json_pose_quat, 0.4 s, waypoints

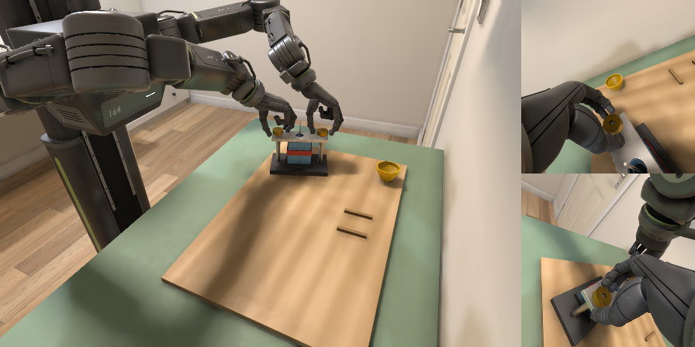R 447 140 902, 9 9 -99, 69 71 13, 34, tips 13 16 105, 20 62 105, 5 63 105, -8 34 55, -18 32 50. L 552 179 902, 6 -23 -97, -96 -28 0, 32, tips 13 -17 104, 20 -62 105, 5 -62 105, -8 -34 55, -18 -32 50. Base. Camera 736 -518 1261, -38 73 -57, 90 44 -4
{"right": {"position": [0.447, 0.140, 0.902], "rotation": [0.025, 0.376, 0.924, 0.059], "gripper": 0.034, "thumb": [0.013, 0.016, 0.105], "index": [0.020, 0.062, 0.105], "middle": [0.005, 0.063, 0.105], "ring": [-0.008, 0.034, 0.055], "little": [-0.018, 0.032, 0.050]}, "left": {"position": [0.552, 0.179, 0.902], "rotation": [0.072, 0.793, -0.598, 0.095], "gripper": 0.032, "thumb": [0.013, -0.017, 0.104], "index": [0.020, -0.062, 0.105], "middle": [0.005, -0.062, 0.105], "ring": [-0.008, -0.034, 0.055], "little": [-0.018, -0.032, 0.050]}, "base": [0.000, 0.000, 0.000]}

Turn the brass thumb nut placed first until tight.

{"right": {"position": [0.447, 0.141, 0.903], "rotation": [0.021, 0.377, 0.924, 0.056], "gripper": 0.008, "thumb": [0.013, 0.023, 0.105], "index": [0.020, 0.053, 0.105], "middle": [0.005, 0.053, 0.105], "little": [-0.018, 0.032, 0.049]}, "left": {"position": [0.552, 0.178, 0.903], "gripper": 0.007, "thumb": [0.013, -0.025, 0.104], "index": [0.020, -0.055, 0.105], "middle": [0.005, -0.056, 0.105]}}
